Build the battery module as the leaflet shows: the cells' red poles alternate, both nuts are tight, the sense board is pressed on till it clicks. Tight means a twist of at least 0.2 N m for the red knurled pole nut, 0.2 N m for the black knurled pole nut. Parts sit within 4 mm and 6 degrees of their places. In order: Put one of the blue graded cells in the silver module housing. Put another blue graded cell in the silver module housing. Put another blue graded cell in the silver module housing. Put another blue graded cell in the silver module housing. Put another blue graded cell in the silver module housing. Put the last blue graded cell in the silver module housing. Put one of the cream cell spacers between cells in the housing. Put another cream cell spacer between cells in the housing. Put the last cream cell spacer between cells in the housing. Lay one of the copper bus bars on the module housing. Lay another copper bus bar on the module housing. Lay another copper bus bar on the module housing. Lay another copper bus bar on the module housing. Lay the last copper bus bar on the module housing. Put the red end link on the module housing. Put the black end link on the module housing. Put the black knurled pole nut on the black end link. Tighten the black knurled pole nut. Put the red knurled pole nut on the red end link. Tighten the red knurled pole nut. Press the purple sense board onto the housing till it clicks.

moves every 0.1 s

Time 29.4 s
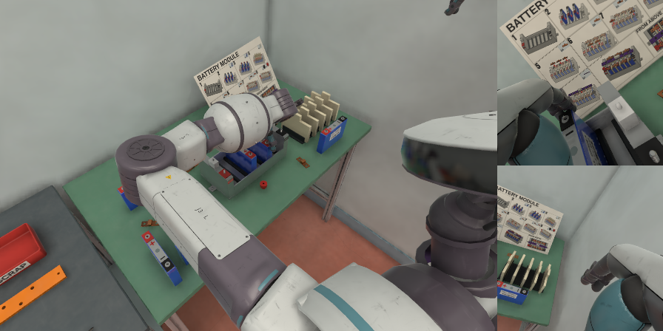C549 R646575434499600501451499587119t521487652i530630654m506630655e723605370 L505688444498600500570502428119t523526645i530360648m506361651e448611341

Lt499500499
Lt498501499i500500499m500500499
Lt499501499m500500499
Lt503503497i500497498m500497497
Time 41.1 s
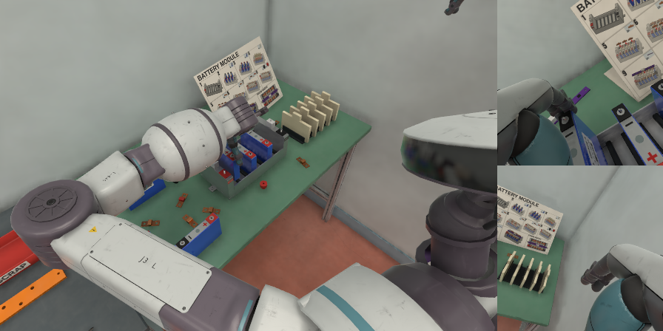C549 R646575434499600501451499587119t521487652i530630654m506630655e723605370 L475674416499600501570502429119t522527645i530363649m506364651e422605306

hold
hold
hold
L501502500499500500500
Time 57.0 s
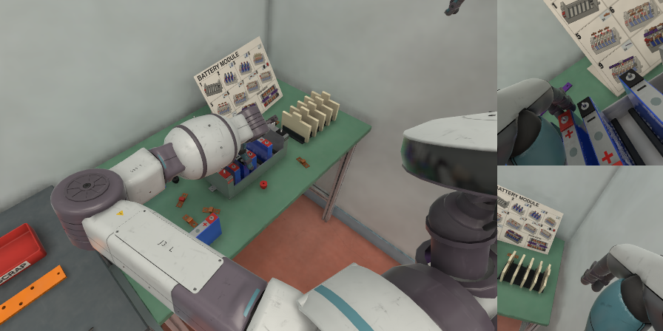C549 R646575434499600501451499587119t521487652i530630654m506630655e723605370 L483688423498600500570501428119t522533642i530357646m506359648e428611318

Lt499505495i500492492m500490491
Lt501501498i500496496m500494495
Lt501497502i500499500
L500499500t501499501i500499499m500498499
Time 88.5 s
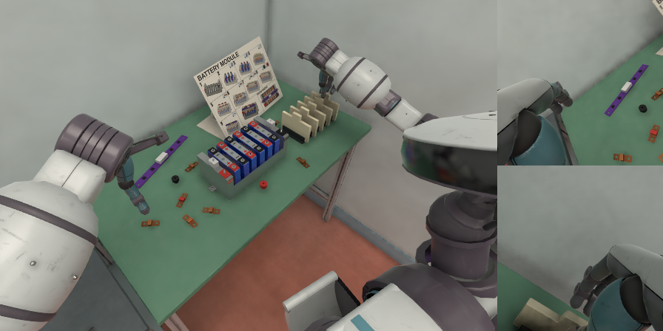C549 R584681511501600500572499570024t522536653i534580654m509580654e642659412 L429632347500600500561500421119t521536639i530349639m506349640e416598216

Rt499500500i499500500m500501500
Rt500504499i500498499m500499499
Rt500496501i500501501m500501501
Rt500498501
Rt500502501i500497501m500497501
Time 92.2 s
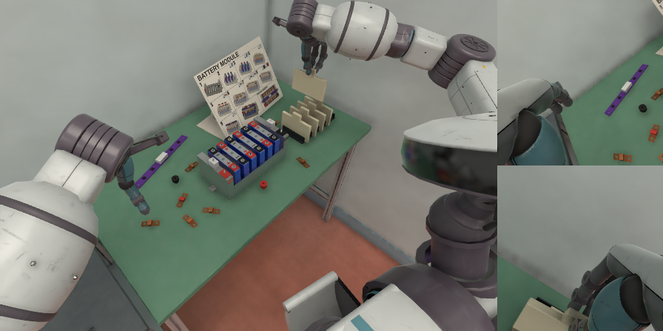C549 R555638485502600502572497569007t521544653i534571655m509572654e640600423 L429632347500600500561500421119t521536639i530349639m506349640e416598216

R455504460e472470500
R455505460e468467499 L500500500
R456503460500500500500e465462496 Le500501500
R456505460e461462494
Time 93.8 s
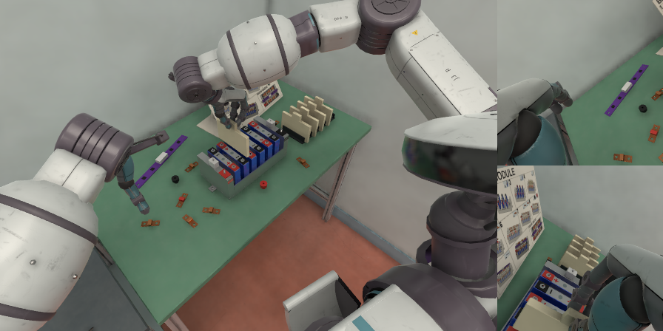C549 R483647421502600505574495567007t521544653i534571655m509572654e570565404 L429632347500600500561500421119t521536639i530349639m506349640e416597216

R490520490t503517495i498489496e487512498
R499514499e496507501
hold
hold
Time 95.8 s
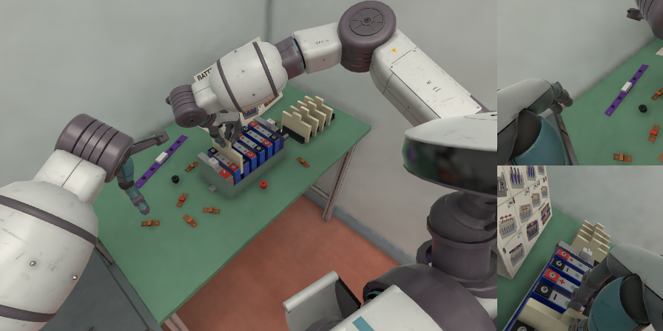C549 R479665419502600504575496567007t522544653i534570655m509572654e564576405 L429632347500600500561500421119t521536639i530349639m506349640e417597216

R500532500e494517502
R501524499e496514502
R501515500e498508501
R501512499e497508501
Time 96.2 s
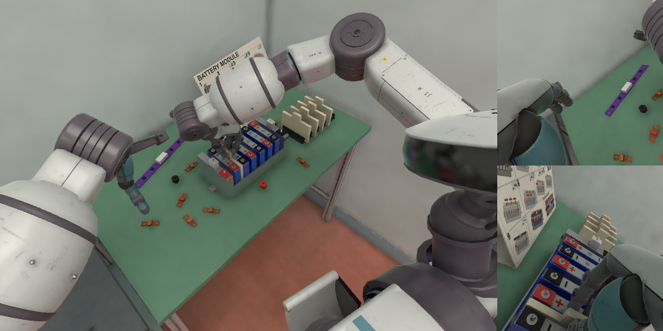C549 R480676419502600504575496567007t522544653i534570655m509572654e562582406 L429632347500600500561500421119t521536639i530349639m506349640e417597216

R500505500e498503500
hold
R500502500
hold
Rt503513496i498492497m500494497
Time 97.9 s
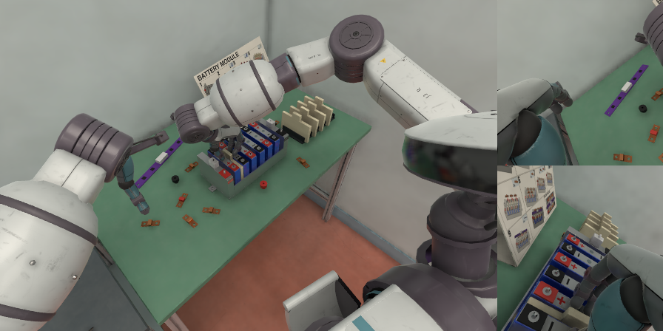C549 R479678419501600504575496567024t521534652i534579654m509579655e562583406 L429632347500600500561500421119t521536639i530349639m506349640e417597216

R500490500t500502501
R501478501t500503501
R509468509
R520465518e524476506
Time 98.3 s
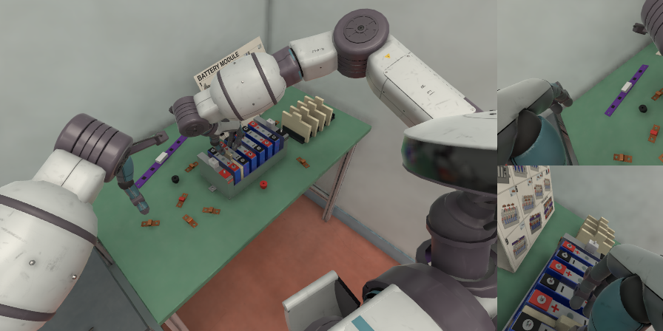C549 R481670420501600504575496567022t521537653i533579654m509579655e565578406 L428632347500600500561500421119t521536639i530349639m506349640e417597216

R532475527e534480511
R539489534499499500500e541488515
R543500538e543494516
R543501538e542497515
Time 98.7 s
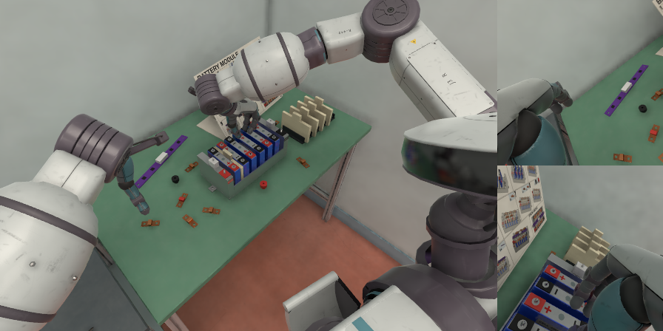C549 R496663433501600504574497567021t521537653i533579654m509579655e581572412 L429631347500600500561500421119t521536639i530349639m506349640e417598216

R543502536e543497513
R543502537499499500500e541500512
R543502537e540500510
R543502537e540499508
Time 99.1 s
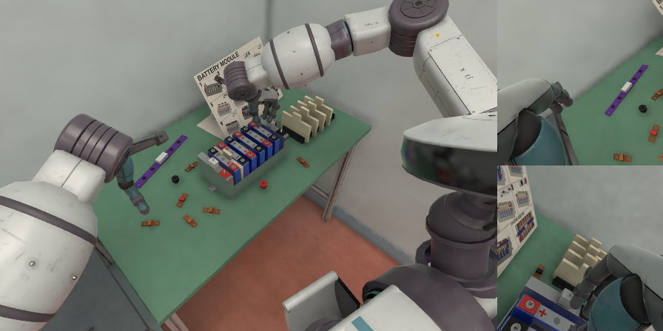C549 R513664449501600502573498568021t521537653i533579654m509579655e598572417 L429632347500600500561500421119t521536639i530349639m506349640e417598216

R543502537e538499506
R543502537e538503506
R543503537500499500500e537504505
R542501537500499500500e538503503
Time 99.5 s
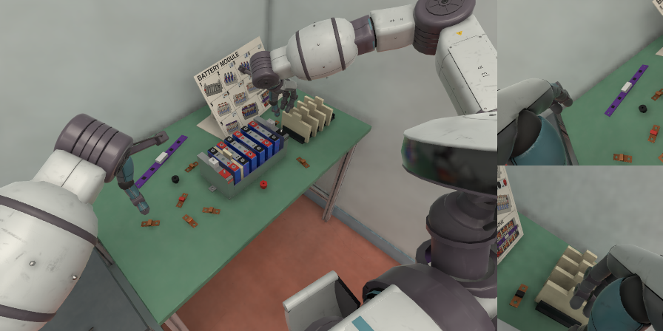C549 R531665464501600502573498568021t521537653i533579654m509579655e615572419 L429631347500600500561500421119t521536639i530349639m506349640e417597216

R543502537e536504502
R543502536500500500500e534504501
R542501537500499500500e537512502
R542502537e537520503
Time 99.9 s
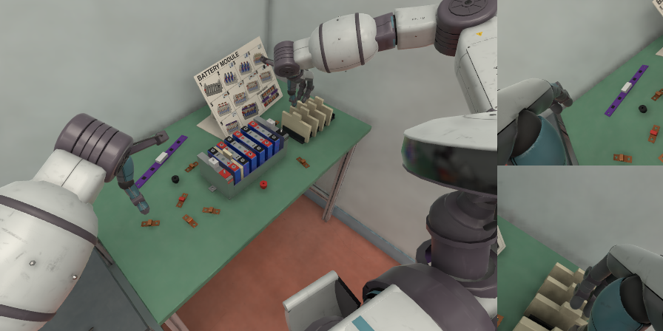C549 R549666479501600501572498569021t521537653i533579654m509579655e629575420 L429631347500600500561500421119t521536639i530349639m506349640e417597216

R543503537e533516501
R543503537500500500500e529508498
R541502536500499500500e527509498
R539504534e528519499
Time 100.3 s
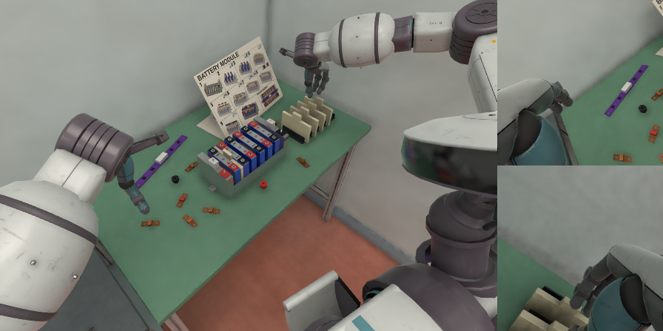C549 R567667495501600500572499570021t521537653i533579654m509579655e642581420 L429631347500600500561500421119t521536639i530349639m506349640e417597216

R529511525
R517519513
R505512505
R500506500
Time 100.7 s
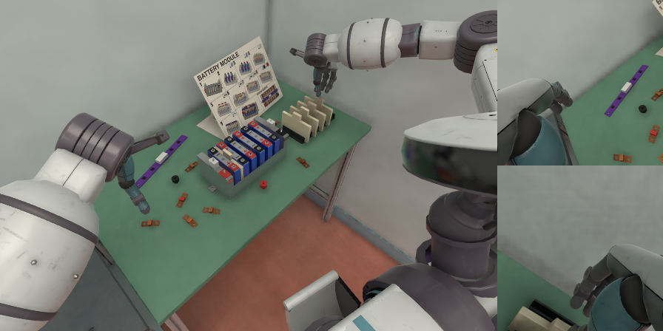C549 R575672502501600500572499570021t521537653i534579654m509579655e647587421 L429631348500600500561500421119t521536639i530349639m506349640e417598216

hold
hold
R500512501500500501500
R500523501499500502500
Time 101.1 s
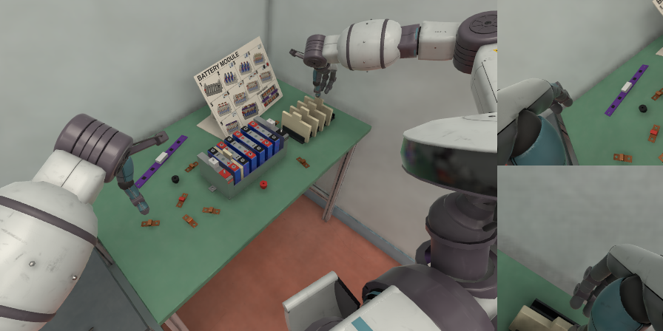C549 R575673502501600501571499570021t521537653i533579654m509579655e647588421 L429631347500600500561500421119t521536639i530349639m506349640e416598216

R500526501
R499519500e496506502
R499511500
hold
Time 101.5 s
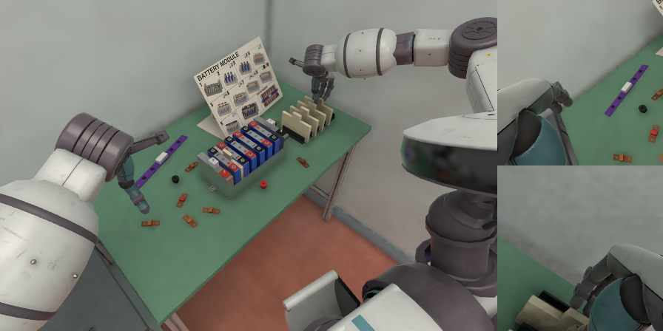C549 R574682502500600500571500570021t521537653i534579654m509579655e646591422 L429632348500600500561500421119t521536639i530349639m506349640e417598216

hold
hold
Rt500502500i500499500m500498500
Rt500505500i500496500m500495500
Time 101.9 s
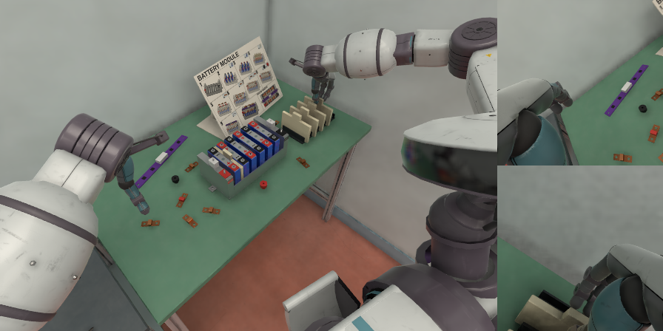C549 R575682502500600500571500570021t521538653i533579654m509578655e646591422 L429632347500600500561500421119t521536639i530349639m506349640e416598216

Rt500505500m500495500
Rt500505500i500496500m500495500
Rt500505500i500496500m500495500
Rt500502500i500496500m500495500
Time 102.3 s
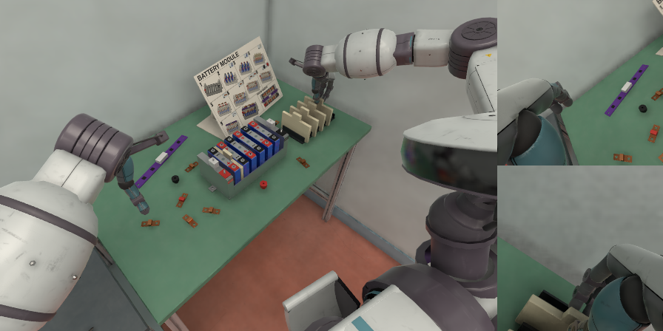C549 R575682502500600500571500570010t522543654i534574655m509573655e646591422 L429632347500600500561500421119t521536639i530349639m506349640e416598216

Rt500500499i500495500m500500499
Rt500506498i500499499m500498498
Rt501513496i499498498m500495497
Rt502519495i499495498m499492497
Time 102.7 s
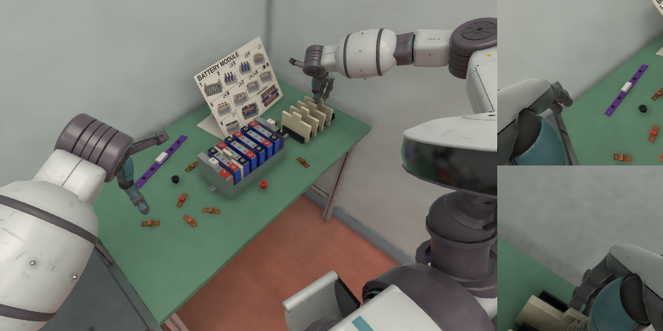C549 R575682502500600500572500570008t522544653i534572654m509572654e646591422 L429632347500600500561500421119t521536639i530349639m506349640e417598216

Rt502518495i499493498m499491497
R500498500
R500491500
R500483500
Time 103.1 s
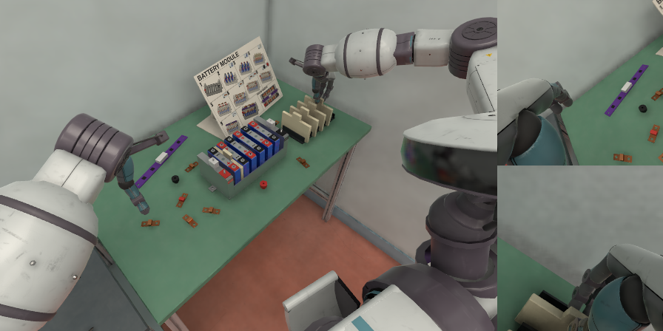C549 R575681502500600500571500570007t522545653i534573654m509572655e646591421 L429632347500600500561500421119t521536639i530349639m506349640e416598216

R500477500
R500477500
R499484500
hold
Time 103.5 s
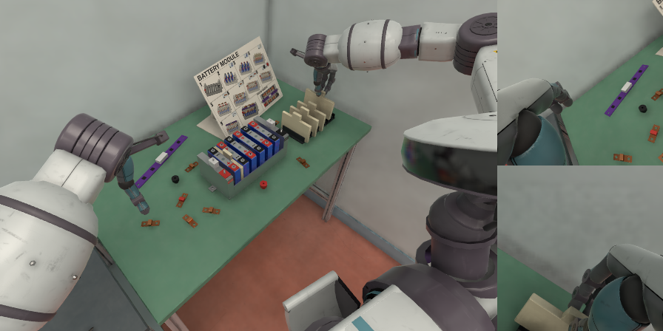C549 R575672502500600500572500570007t522545653i534573654m509572655e648588421 L429631347500600500561500421119t521536639i530349639m506349640e417598216

hold
hold
R500488499e500490498
R499474498
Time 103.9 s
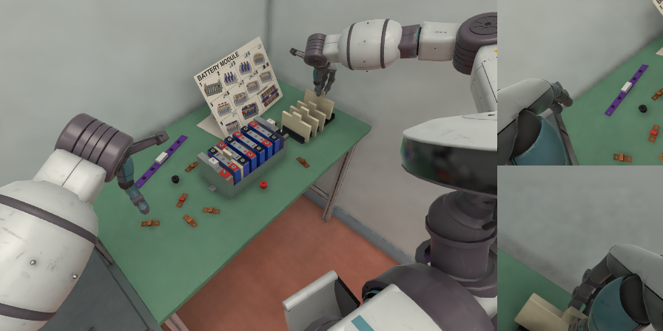C549 R575671502500600500572500570007t522545653i534573654m509572655e647587420 L429632348500600500561500421119t521536639i530349639m506349640e416598216

R494459495
R489454491
R481453485e493477496
R474458479e489477496
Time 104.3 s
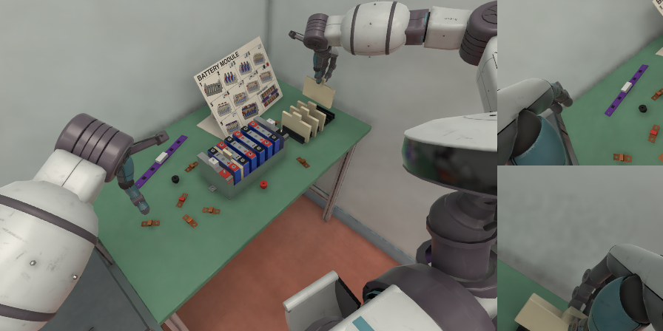C549 R570654498499600500571500570007t522545653i534573654m509572655e647579419 L429631347500600500561500421119t521536639i530349639m506349640e417598216

R468467473500499499500e483480498
R463475469e479486500
R460483467e474488501
R458490465e472490501
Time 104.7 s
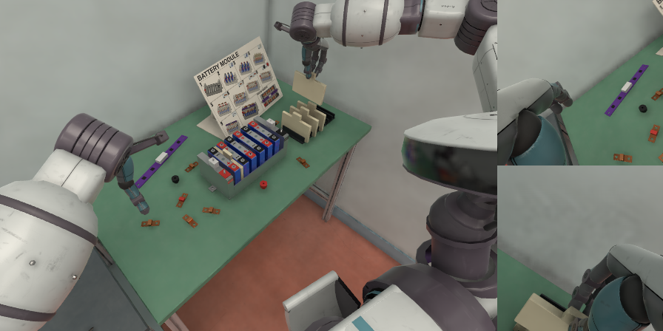C549 R556642486500600501571500571007t522545653i534573654m509572655e640572418 L429631347500600500561500421119t521536639i530349639m506349640e417597216

R458494465e470492501
R458493464500500499500e469492500
R458493464e467491499
R458493464e466493499
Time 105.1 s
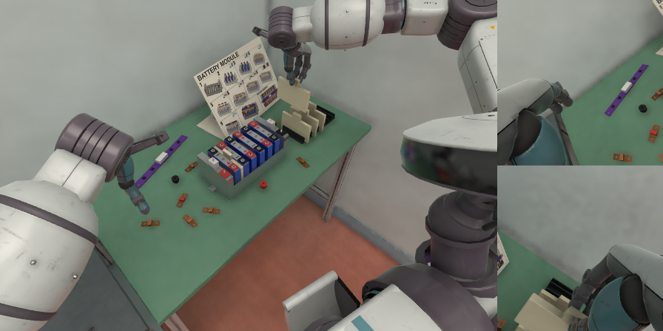C549 R539640471501600501571499571007t522545653i534573654m509572655e627569418 L429632347500600500561500421119t521536639i530349639m506349640e416598216

R458494465499499500500e464493498
R459495465499499499500
R458493465e461486492
R458494464e459481488
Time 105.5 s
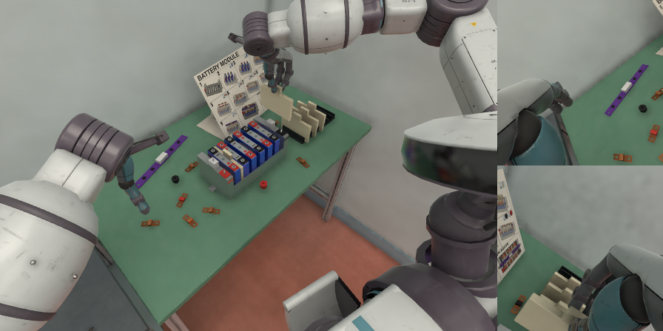C549 R521637457502600501570498571007t522545653i534573654m509572655e612565416 L429632348500600500561500421119t521536639i530349639m506349640e416597216

R458493464e459483487
R459493464e460491489
R459493464e458487485
R459496465500499500500e457482480
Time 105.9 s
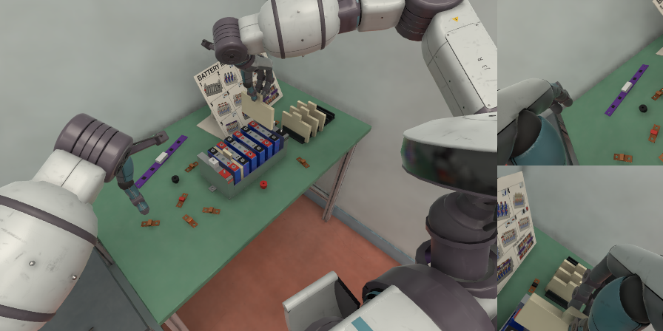C549 R504635441502600501570498571007t522545653i534573654m509572655e595559411 L429631347500600500561500421119t521536639i530349639m506349640e416597216

R459505466e457491482
R463515468e460505488
R472530475e467516495
R482538485500500500500t501516495i498492497e476519499
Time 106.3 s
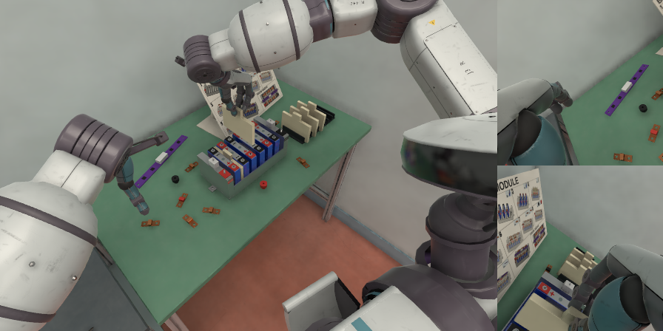C549 R489640428502600501570497572007t522545653i534573654m509572655e578559405 L428632347500600500561500421119t521536639i530349639m506349640e416598216

R492537494
R498526498
R501513499
R500504499
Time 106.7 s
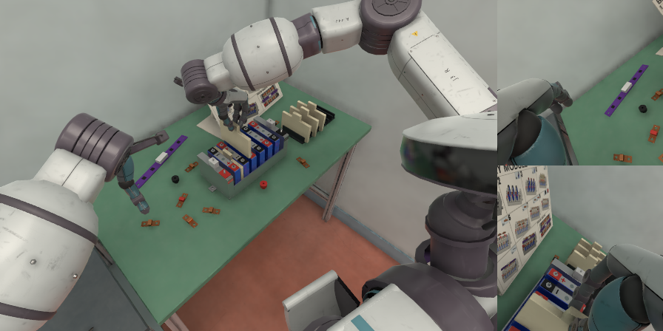C549 R487652427503600501570497572007t522545653i533572654m509572655e574565406 L429632348500600500561500421119t521536639i530349639m506349640e416598216

hold
R500500500
hold
R500504500499499500500
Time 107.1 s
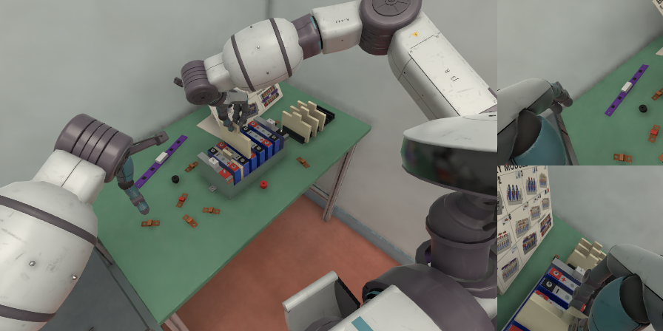C549 R486652427502600501570498572007t522545653i533572654m509572655e574565406 L429632347500600500561500421119t521536639i530349639m506349640e416598216

R500508500
R500511499
R500510500
R500507500
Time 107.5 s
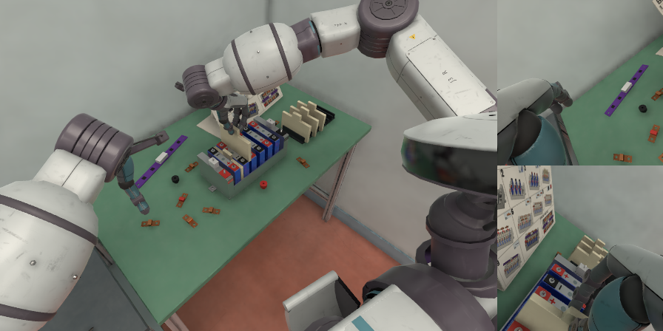C549 R486656426502600500569498572007t522545653i533572654m509572655e574568407 L429632347500600500561500421119t521536639i530349639m506349640e417598216

hold
hold
hold
R500511500
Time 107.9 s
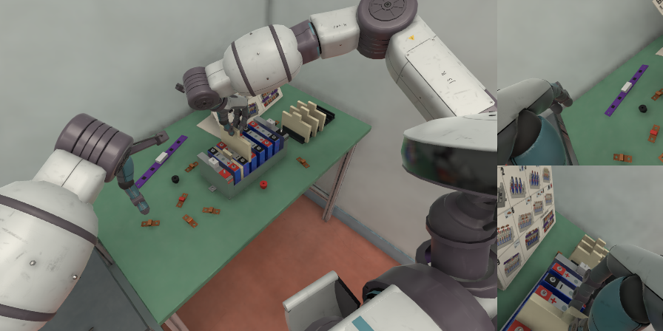C549 R486657427502600500569498572007t522545653i533572654m509572655e574568407 L429631347500600500561500421119t521536639i530349639m506349640e416598216

R500524500e493510501
R500536500
R499536500
R500532499
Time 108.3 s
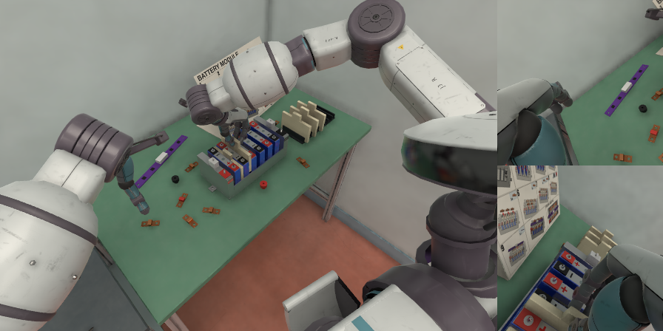C549 R486671427503600500569498572007t522545653i533572654m509572655e571575408 L429632347500600500561500421119t521536639i530349639m506349640e417597216

R501523499
R501516499e495507500
R501512500t500516494
R500505500
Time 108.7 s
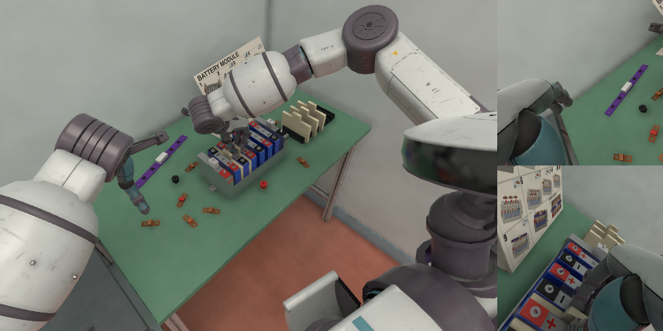C549 R487678427503600500569498572007t521545653i533572654m509571655e570579409 L429632347500600500561500421119t521536639i530349639m506349640e417598216

R500502500
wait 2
R500501500t500512496i499494498m500494497
R500500500t500504499i500498499m500498499
Rt500499500i500501500m500501500
hold
Ri500501500m500501500
Rt500499500i500501500m500501500
Rt500497500i500503500m500503500
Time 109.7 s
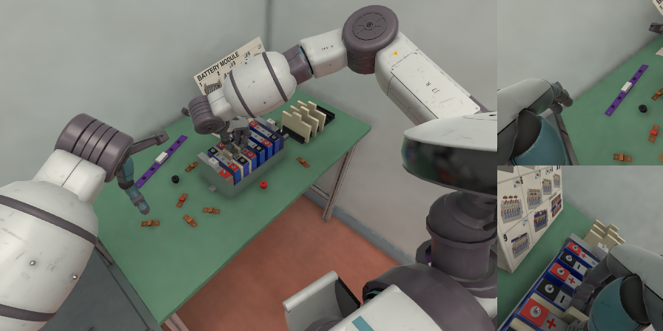C549 R486678426502600500569498572011t521543653i533574654m509573655e570579409 L429632347500600500561500421119t521536639i530349639m506349640e417598216

Rt500494500i500506500m500507500
Rt500493500i500505500m500505500
Rt500494500i500502501
hold
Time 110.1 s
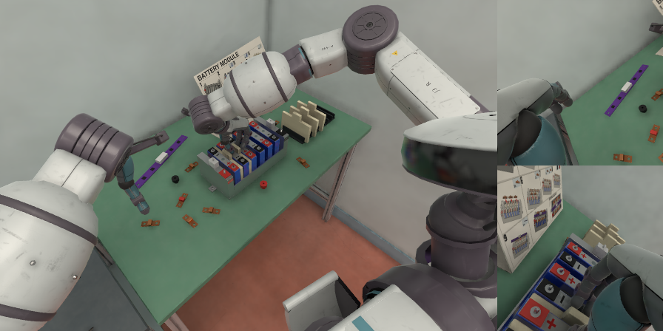C549 R487678427502600500569498572022t521537653i533580655m509579655e570579409 L429632347500600500561500421119t521536639i530349639m506349640e417598216

Ri500499500
R500499500
R500489500t500499500
R501477502
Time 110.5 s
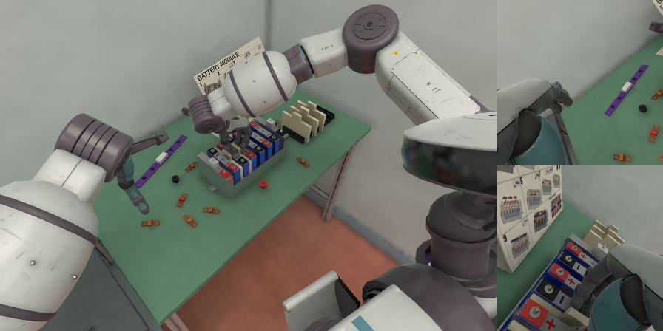C549 R487676426502600500569498572023t521535653i533579655m509579655e570578409 L429632347500600500561500421119t521536639i530349639m506349640e417598216

R510467509
R522466518t500502500e527476504
R534477528
R541491534
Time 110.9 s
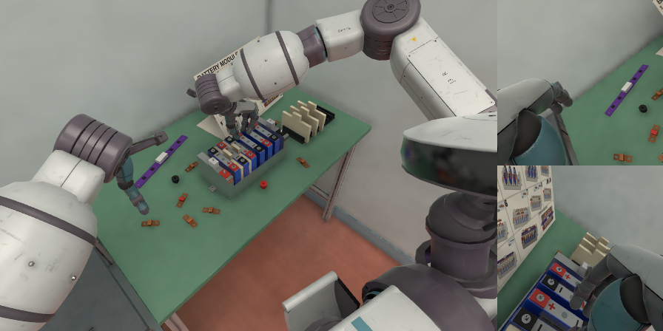C549 R494664433502600501569498572022t521536653i533579655m509579655e580570411 L429631347500600500561500421119t521536639i530349639m506349640e417597216

R544502537e542497513
R543503538500501500500e540498511
R543502537e539500510
R543502536e541501509
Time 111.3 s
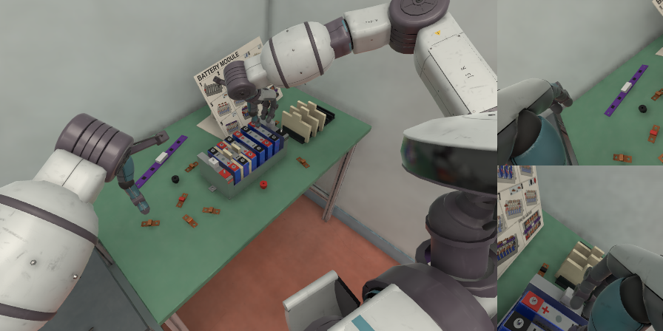C549 R512665449502600500569499572022t521537653i533579655m509579655e598570416 L429632348500600500561500421119t521536639i530349639m506349640e417598216

R544501537e540500507
R545502536500501501500e539502506
R544502537e538501504
R544503537
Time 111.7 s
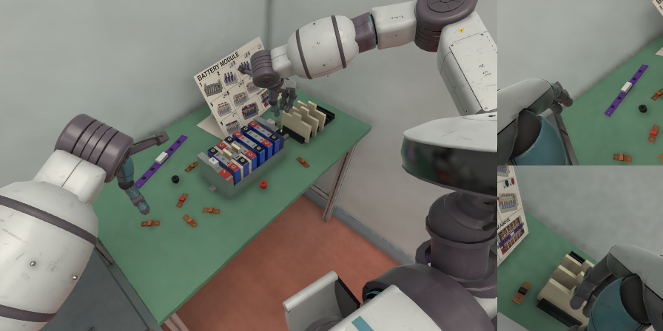C549 R531665464501600500570499571022t521537653i533579655m509579655e614570418 L429632347500600500561500421119t521536639i530349639m506349640e417598216

R543502537e541515506
R544503536e542520506
R544503537501501500500e536515503
R543503537e532509500
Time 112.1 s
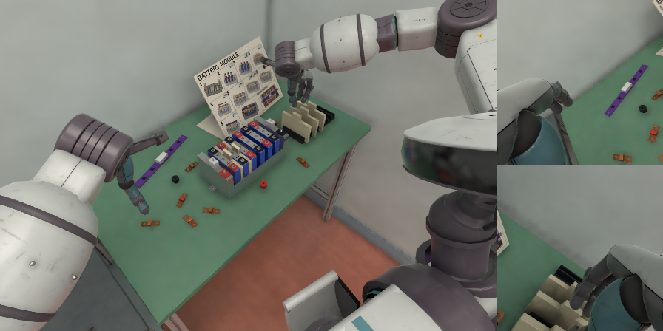C549 R549666479501600500570499571022t521537653i533579655m509579655e630576420 L429632347500600500561500421119t521536639i530349639m506349640e417598216

R542504535e533517501
R539505533500500501500e531519501
R529512524
R515516513
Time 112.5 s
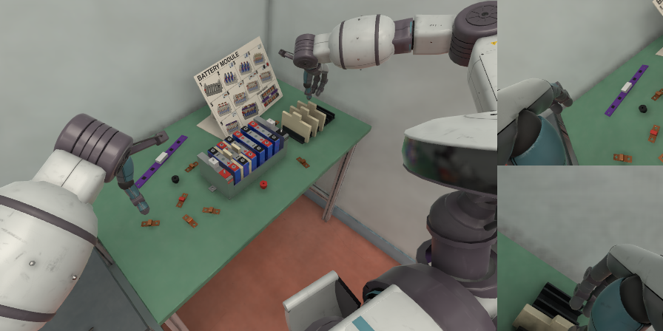C549 R565668493500600499571500571022t521537653i533579655m509579655e642582420 L429631347500600500561500421119t521536639i530349639m506349640e417597216

R505514504
hold
R499500499501501500500
hold
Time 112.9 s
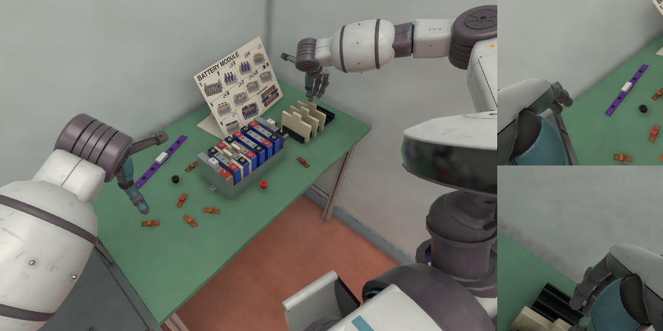C549 R566672494500600500571500570022t521537653i533579655m509579655e642584421 L428632347500600500561500421119t521536639i530349639m506349640e417597216

hold
R500512500
R499522500
R500526500
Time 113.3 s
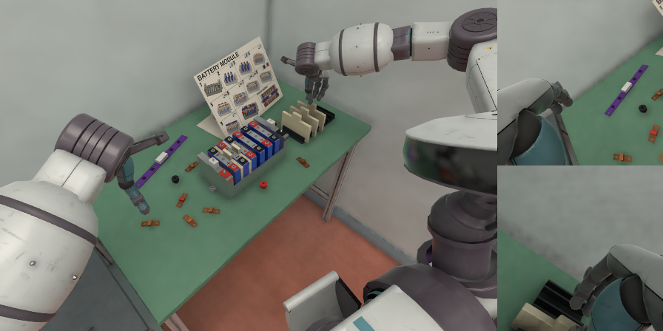C549 R566677493500600500571500570022t521537653i533579655m509579655e642587421 L429632347500600500561500421119t521536639i530349639m506349640e417597216

R499519500e496507503
R500511499e496503501
hold
R500499500
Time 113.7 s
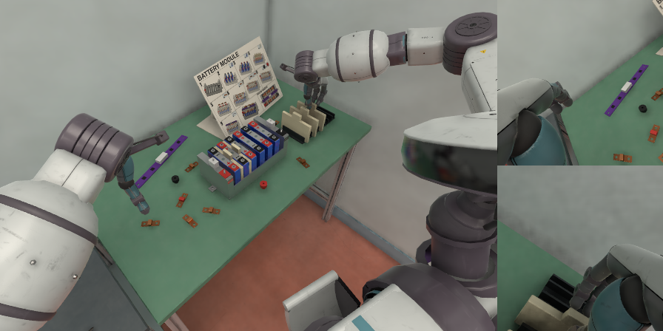C549 R566682494500600500571499570022t521537653i533579655m509579655e641589422 L429632347500600500561500421119t521536639i530349639m506349640e417597216

hold
Rt500501500i500498500m500497499
Rt500504500i500495500m500494499
Ri500495500
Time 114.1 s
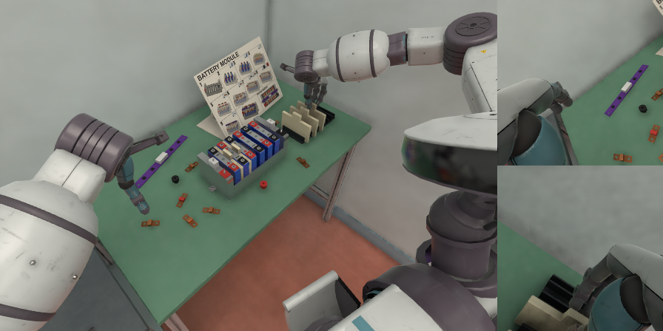C549 R566682494500600500571500570016t522539653i533575655m509575654e641589422 L429632347500600500561500421119t521536639i530349639m506349640e417597216

Rt500504500i500495500m500495500
Rt500504500i500495500m500496500
Rt500504500i500495500m500496500
Rt499500500i500499500m499500500
